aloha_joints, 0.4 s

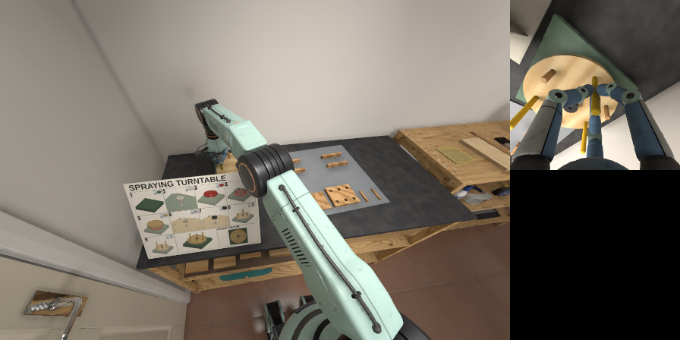R joints -24 59 33 -4 80 11, 624 280 132, 2 -1 -100, 97 23 1, 6, tips 0 -10 146, 9 6 146, -10 6 146. Torso joints 274. Base. Camera 51 199 692, 66 -10 -74, -14 -99 0
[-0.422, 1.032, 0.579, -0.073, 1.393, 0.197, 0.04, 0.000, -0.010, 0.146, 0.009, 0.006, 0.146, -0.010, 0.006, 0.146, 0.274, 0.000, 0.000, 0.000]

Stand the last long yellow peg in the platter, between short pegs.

[-0.422, 1.033, 0.581, -0.072, 1.388, 0.197, 0.00, 0.000, 0.004, 0.138, -0.009, -0.005, 0.133, 0.008, -0.004, 0.133, 0.274, 0.000, 0.000, 0.000]
